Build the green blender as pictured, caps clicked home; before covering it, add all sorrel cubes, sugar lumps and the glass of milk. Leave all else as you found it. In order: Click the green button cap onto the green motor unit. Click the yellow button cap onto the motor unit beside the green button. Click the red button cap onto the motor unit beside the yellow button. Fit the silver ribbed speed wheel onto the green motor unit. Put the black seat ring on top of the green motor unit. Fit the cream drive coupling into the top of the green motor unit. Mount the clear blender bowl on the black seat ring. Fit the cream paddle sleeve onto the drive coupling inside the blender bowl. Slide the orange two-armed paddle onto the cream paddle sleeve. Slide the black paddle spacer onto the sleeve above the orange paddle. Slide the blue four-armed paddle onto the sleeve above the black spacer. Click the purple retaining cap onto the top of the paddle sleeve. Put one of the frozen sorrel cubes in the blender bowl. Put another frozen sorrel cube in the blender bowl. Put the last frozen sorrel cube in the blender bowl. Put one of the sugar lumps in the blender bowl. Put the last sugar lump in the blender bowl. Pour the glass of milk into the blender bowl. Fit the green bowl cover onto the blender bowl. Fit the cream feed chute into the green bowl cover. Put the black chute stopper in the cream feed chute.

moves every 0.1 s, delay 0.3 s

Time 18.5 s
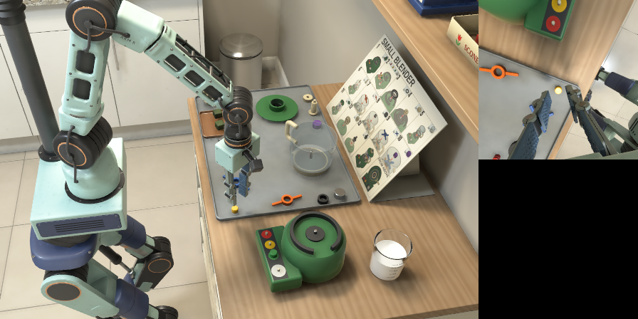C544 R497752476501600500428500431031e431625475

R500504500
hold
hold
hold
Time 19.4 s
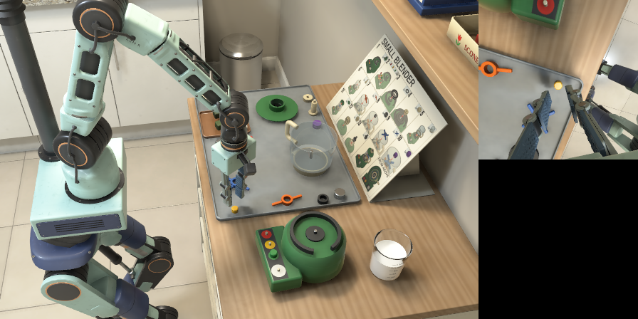C544 R496759477500600500426500432031e435626474

R500510500
hold
hold
hold
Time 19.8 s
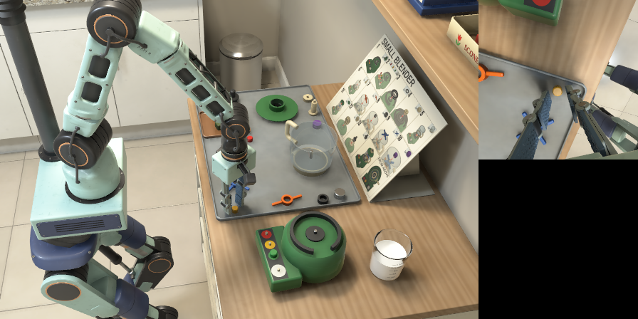C544 R495765477500600500426500432031e440628473

R499500500500500500469
hold
R500500500
hold
hold
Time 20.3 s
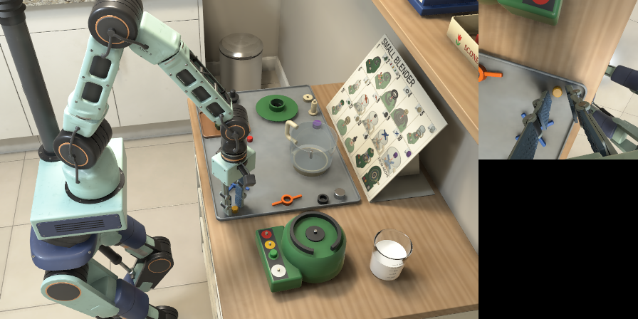C544 R495766477500600500426500432026e440628473

hold
hold
hold
R503492496
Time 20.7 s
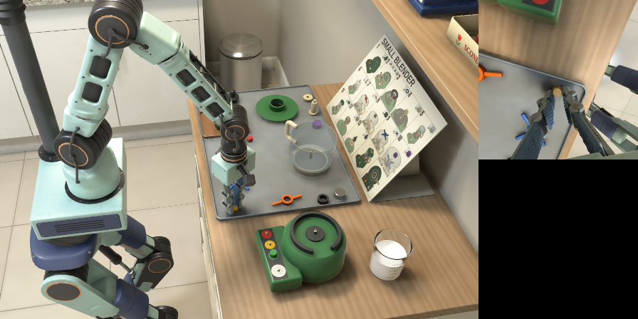C544 R495766477500600500426500432017e440628473

R506482490
R512472480
R519465470
R524467461
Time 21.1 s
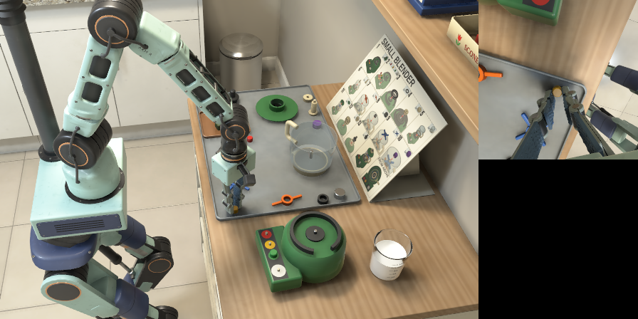C544 R496763476500600500426500432017e438627473

R528471455e505504485
R530484452e515508480
R529495452
R523503462
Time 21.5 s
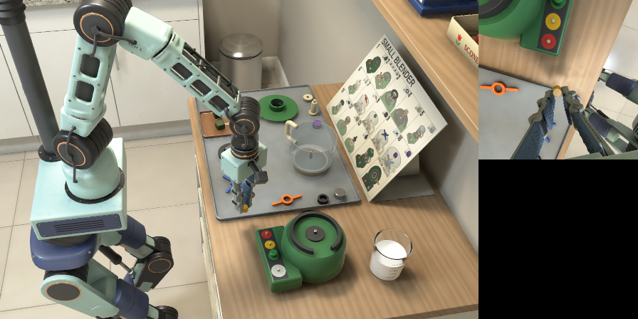C544 R504749462500600501426500432017e436627469

R516506473
R508506487
R503506496
hold
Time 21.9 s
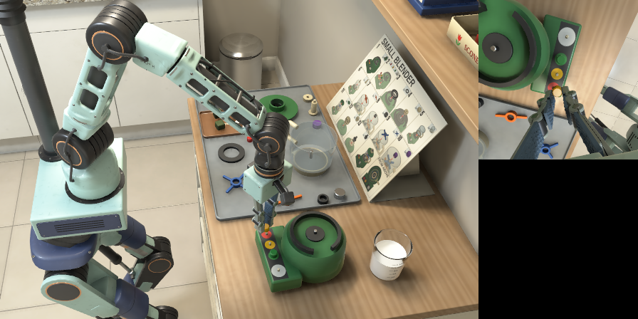C544 R515747444499600501426500433017e445632461

hold
hold
R499505500500499500500
R499510500
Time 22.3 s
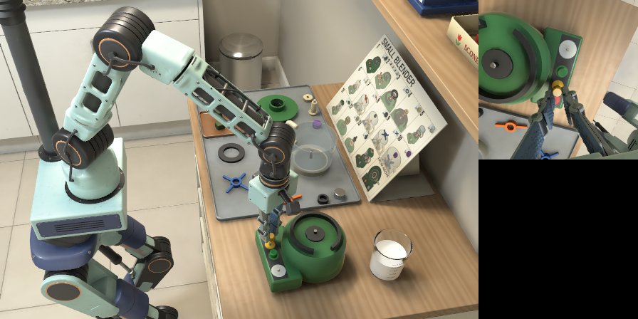C544 R517749442500600500426500432017e446632461

R500511500
R500509500
R500508501
R500507501
